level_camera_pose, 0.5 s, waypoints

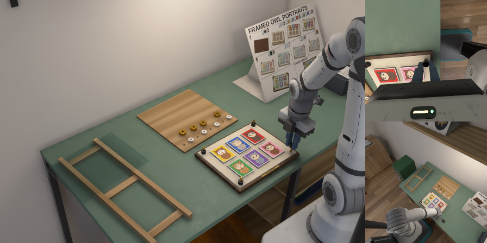R 365 974 1095, 0 100 0, 62 0 -79, 15. Base. Camera 1032, 0 63 78, 100 0 0
R591744524500600500562500421015 B500500500

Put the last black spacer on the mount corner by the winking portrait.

R591745524500600500562500421007
